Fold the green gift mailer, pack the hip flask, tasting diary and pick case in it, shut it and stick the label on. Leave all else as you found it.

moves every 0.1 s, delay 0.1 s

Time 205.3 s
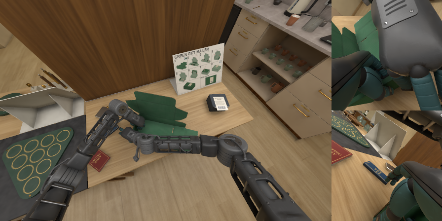C559 R442666303472594521419465547085t515497624i523597626m506597625r490541562e565613273 L454670320474596509405473517004t515464624i523445622m506444622r490456555e402627246 E500560

hold
Rr500499514
Rr500499514
Rr500499514
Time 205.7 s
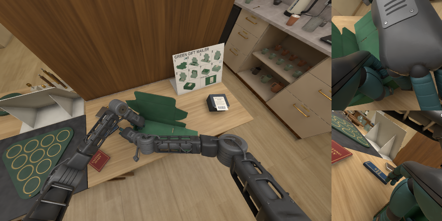C559 R442666303472594521419465547085t515497624i523597626m506597625r490540562e565613273 L454670320474596509405473517004t515464624i523445622m506444622r490456555e402627246 E500560

Rr499500514
Rr499500514
Rr500500515 L501501498500500500500
hold
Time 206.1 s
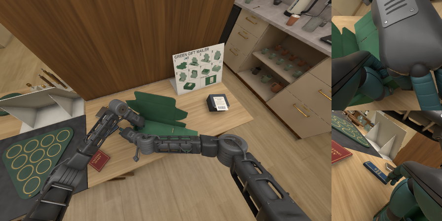C559 R442666303472594521419465547085t515497624i523597626m506597625r490540563e565613273 L454669320474596509405473517004t515464624i523445623m506444622r490456555e402627246 E500560

Rr500501515
hold
hold
Rr500501515 L501501498
